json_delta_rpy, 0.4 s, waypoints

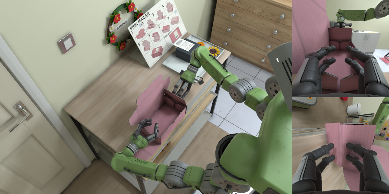R 520 -152 92, -1 79 -62, -1 62 79, 30, tips 18 -23 146, 18 22 146, -18 22 146, -18 -23 147. L 518 78 95, 1 -100 -5, -100 -1 0, 24, tips 19 20 147, 18 -20 146, -18 -21 147, -18 21 147. Base. Camera 71 533 1265, 41 -40 -82, -77 -63 -8

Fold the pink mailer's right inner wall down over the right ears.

{"right": {"position": {"x": -1.1, "y": 32.8, "z": -6.0}, "rotation": {"roll": -13.0, "pitch": -1.9, "yaw": -0.6}, "grip": 0.24, "index": {"index_x": 0.0, "index_y": 1.4, "index_z": 0.6}, "middle": {"middle_x": 0.0, "middle_y": 0.3, "middle_z": -0.1}, "ring": {"ring_x": 0.0, "ring_y": -0.5, "ring_z": 0.5}}, "left": {"position": {"x": -1.3, "y": -1.3, "z": -6.1}, "rotation": {"roll": -0.3, "pitch": 0.0, "yaw": -0.1}, "thumb": {"thumb_x": 0.0, "thumb_y": -0.7, "thumb_z": 0.0}, "index": {"index_x": 0.0, "index_y": -0.1, "index_z": 0.1}, "middle": {"middle_x": 0.0, "middle_y": 0.5, "middle_z": 0.2}, "ring": {"ring_x": 0.0, "ring_y": 0.9, "ring_z": 0.3}}, "base": {"forward": -0.1, "left": 0.3, "turn_left": 0.0}}
